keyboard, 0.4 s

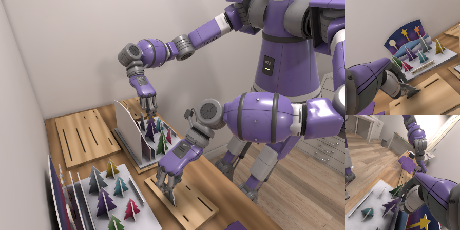R -78 394 673, 4 100 -8, 53 -9 -84, 13, tips 15 33 124, 24 61 125, 6 61 125, -10 40 65. L 5 451 383, -7 100 -6, 78 9 62, 13, tips 15 -33 124, 24 -60 126, 7 -61 125, -10 -40 66. Base. Camera 1337, 1 52 86, 100 -3 0

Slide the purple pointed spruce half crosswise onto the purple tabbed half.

R> f25 w1 q3 ring 0 0 1 L> x1
